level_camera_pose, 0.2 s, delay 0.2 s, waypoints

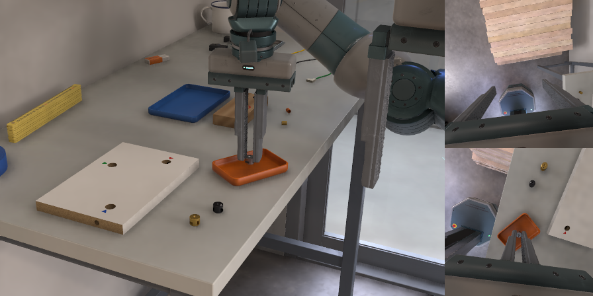R 49 448 941, 0 100 0, -96 0 27, 14. L 199 260 479, 0 100 0, -91 0 42, 128. Camera 484, 0 42 91, 100 -1 0
R512612485500600500404500527014 L550565370500600500409500542128

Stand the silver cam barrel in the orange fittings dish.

R512615485500600500404500527027
